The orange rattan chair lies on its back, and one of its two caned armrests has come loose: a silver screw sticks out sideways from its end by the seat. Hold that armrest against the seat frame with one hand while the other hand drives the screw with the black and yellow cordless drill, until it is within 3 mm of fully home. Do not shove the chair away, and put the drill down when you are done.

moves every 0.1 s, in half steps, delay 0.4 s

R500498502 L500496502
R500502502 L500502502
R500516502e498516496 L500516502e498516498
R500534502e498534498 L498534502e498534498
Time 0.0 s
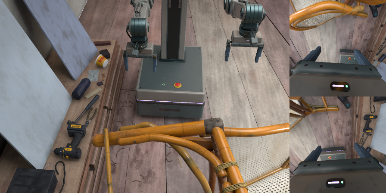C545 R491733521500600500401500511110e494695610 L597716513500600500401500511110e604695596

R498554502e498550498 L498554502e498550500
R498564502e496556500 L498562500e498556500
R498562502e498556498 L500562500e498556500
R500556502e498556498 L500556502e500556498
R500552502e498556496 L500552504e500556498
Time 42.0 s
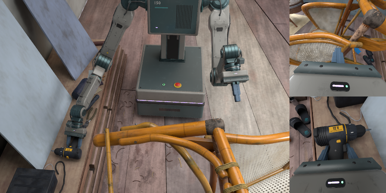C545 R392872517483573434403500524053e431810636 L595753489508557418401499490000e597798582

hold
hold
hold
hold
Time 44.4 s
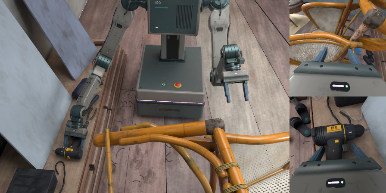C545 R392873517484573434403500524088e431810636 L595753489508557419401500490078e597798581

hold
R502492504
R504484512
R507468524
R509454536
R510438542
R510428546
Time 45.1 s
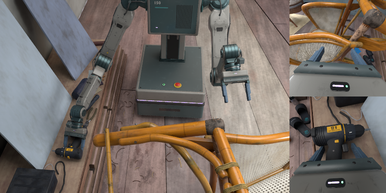C545 R392873517484573434403500524088e431810636 L595753489508558419401500490088e597798581

R510412544
R510400540
R511394534
R509398530
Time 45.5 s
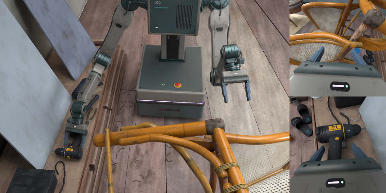C545 R393867522483573434403500524088e429811643 L595753489508557419401500490088e597798581

R507416526
R505438518
R504462512
hold
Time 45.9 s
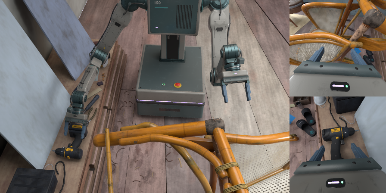C545 R394853528483573434403500524088e423809653 L595753489508557419401500490088e597798581

hold
hold
R502496500
hold
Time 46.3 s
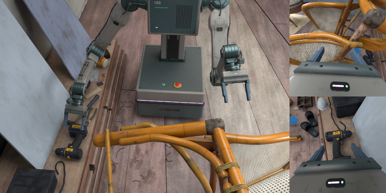C545 R395842532483573434403500524088e417806657 L595753489508557419401500490088e597798581

hold
hold
R502492502
hold
R500492502
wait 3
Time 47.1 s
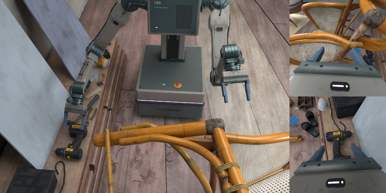C545 R396841532484573434403500524088e417806658 L595753489508558419401500490088e597798581

hold
hold
hold
hold
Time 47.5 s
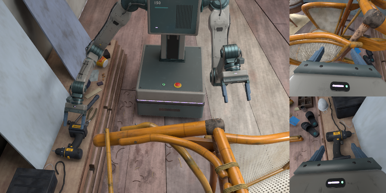C545 R396841532484573434403500524088e417806658 L595753489508558419401500490088e597798581

hold
hold
hold
hold
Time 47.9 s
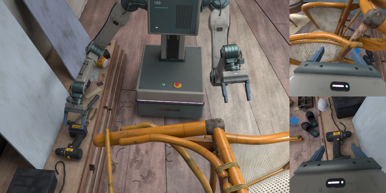C545 R396841532484573434403500524088e417806658 L595753489508558419401500490088e597798581

hold
hold
hold
hold
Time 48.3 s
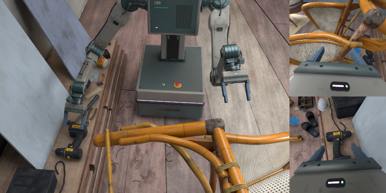C545 R396841532484573434403500524088e417806658 L595753489508558419401500490088e597798581

done
